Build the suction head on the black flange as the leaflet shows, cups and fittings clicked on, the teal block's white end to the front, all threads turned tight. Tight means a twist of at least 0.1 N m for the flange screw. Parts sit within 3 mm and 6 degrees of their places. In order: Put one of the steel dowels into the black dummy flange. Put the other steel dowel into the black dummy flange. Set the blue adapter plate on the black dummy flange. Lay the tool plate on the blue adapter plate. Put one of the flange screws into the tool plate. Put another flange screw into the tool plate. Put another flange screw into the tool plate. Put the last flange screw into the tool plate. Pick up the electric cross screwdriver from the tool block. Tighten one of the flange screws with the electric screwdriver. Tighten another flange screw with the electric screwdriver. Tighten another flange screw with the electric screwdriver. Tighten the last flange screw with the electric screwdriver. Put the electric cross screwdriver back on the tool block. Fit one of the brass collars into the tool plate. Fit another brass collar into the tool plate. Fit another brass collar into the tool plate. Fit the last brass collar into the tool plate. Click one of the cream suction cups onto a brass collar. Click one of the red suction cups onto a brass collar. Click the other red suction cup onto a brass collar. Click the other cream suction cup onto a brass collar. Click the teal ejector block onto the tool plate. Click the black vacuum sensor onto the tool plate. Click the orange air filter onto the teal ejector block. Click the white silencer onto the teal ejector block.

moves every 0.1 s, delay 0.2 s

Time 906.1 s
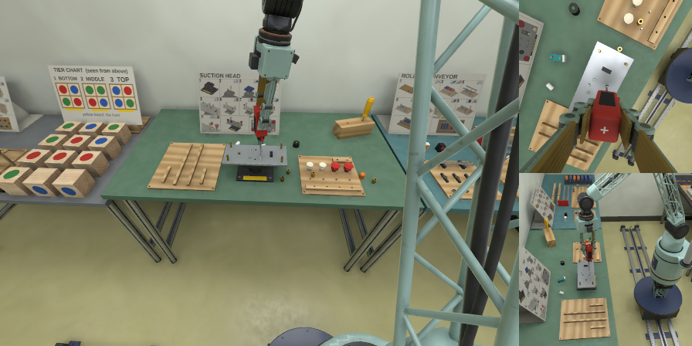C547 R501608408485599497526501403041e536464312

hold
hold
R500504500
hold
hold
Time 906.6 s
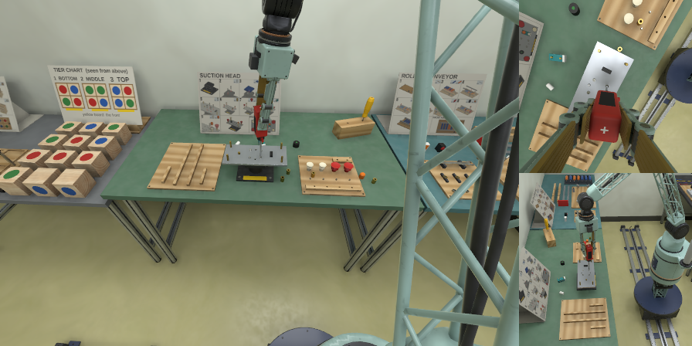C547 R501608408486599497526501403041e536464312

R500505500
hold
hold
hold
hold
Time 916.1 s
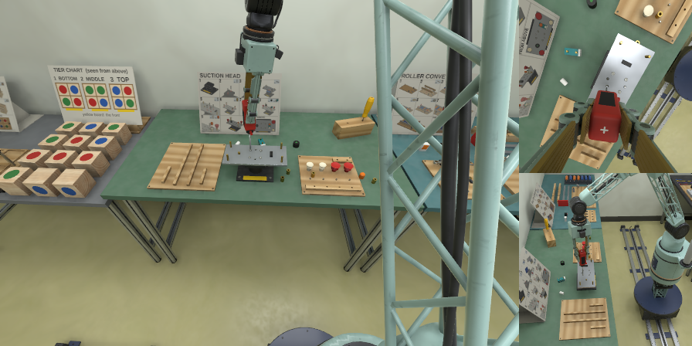C547 R491608420486599497526501403041e530470321

hold
hold
R500505500
hold
hold
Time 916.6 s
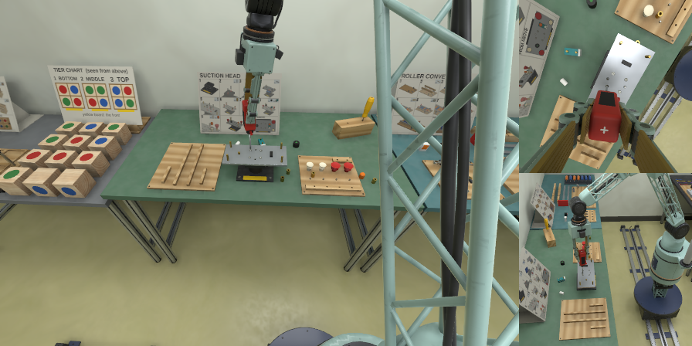C547 R491609420486599497526501403041e530470322

hold
R500505500
hold
hold
hold
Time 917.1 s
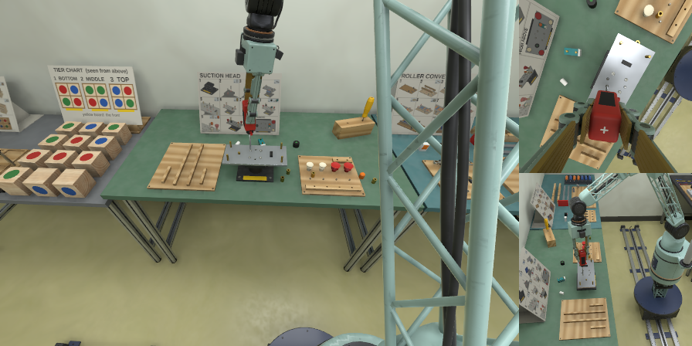C547 R491609420486599497526501403041e530470322

hold
R500505500
hold
hold
hold
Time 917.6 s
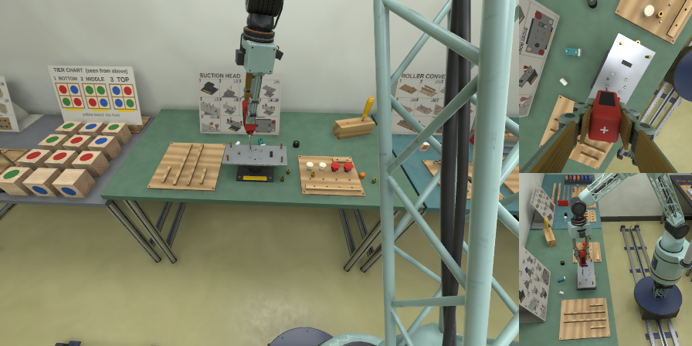C547 R491609420486599497526501404041e530470322

hold
hold
hold
R499506500
hold
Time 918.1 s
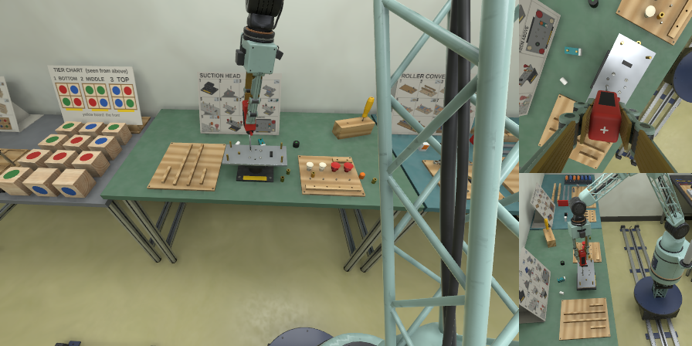C547 R491609420486599497528501404041e530470322

hold
R500500500
R500495500
R500492500
R500488500
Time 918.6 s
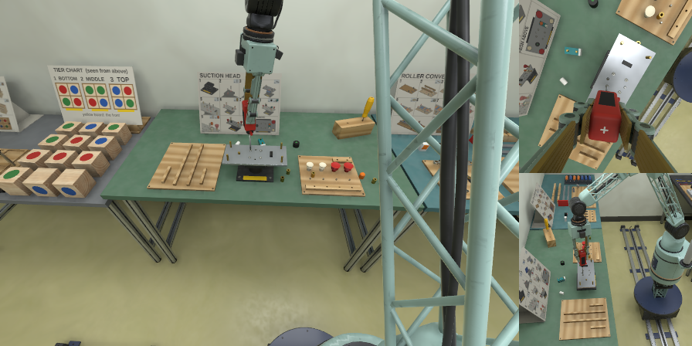C547 R491609420486599497527501404041e530470321

R500482500
R502477500
R512473505
R526470512
R541490521
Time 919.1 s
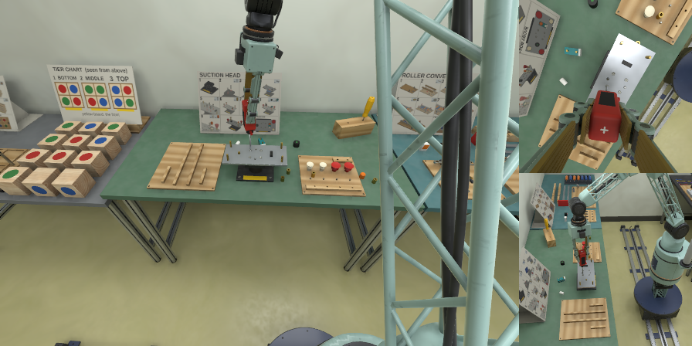C547 R491606420486599497526501404041e531469319

R551501526
R558500529
R559500530
R560501530
R560500530
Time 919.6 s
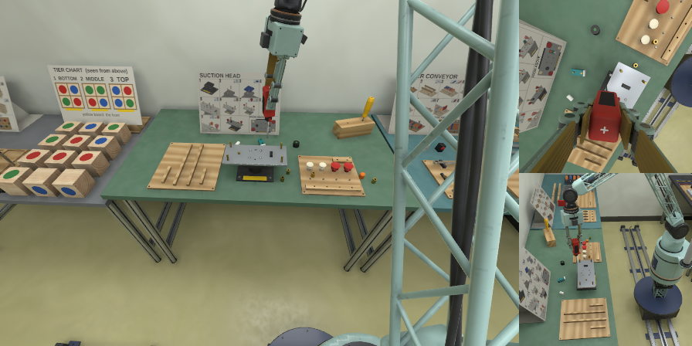C547 R518600434484599496526501403041e543473328

R560501530
R560501530
R559503530
R559503530
R559504530
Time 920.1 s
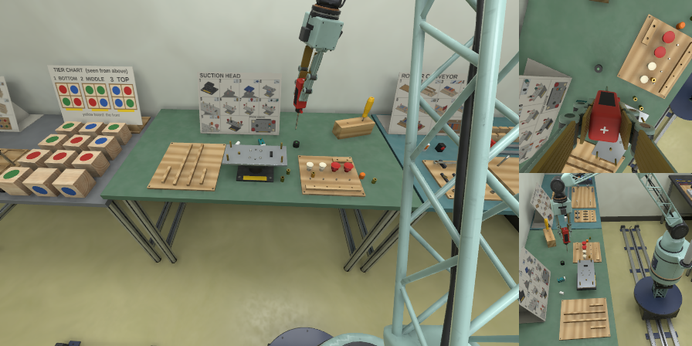C547 R550600450485599496526500403041e558482341

R560505530
R559506530
R559507530
R559507530
R559507531
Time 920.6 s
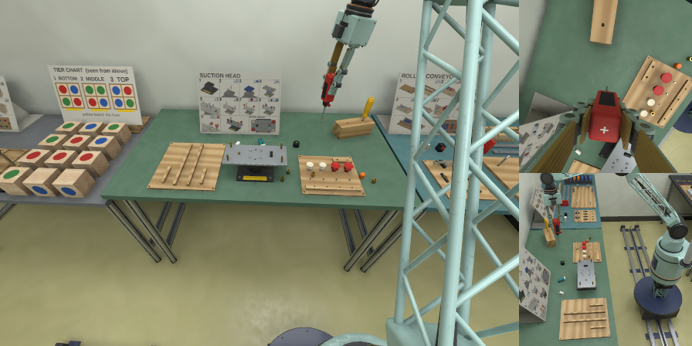C547 R579602464485599496526500403041e574498355

R557508530
R553510528
R541515521
R527520515
R512519508
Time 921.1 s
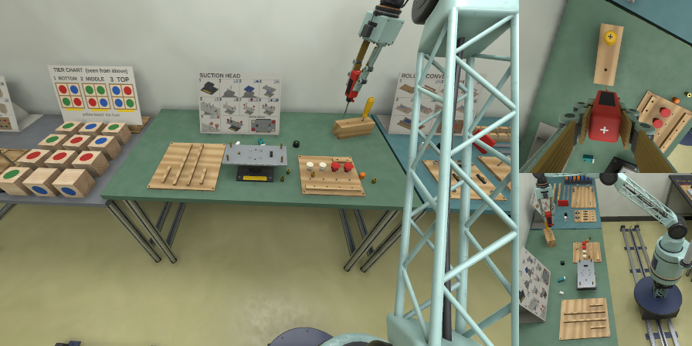C547 R608606479485599496526500403041e591523370

R503515503
R499507500
hold
hold
R500499500
